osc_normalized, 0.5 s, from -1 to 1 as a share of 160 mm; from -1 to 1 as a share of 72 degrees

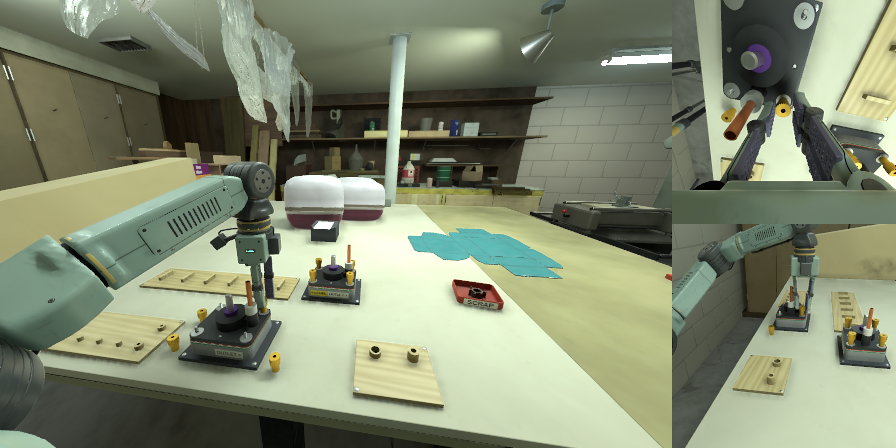R 697 -44 91, 0 0 -100, 95 -30 0, 23. Base. Camera 243 -35 376, 89 -36 -28, -37 -93 0

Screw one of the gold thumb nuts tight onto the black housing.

[-0.005, 0.003, 0.002, 0.000, -0.001, 0.547, 0.77, 0.000, 0.000, 0.000]
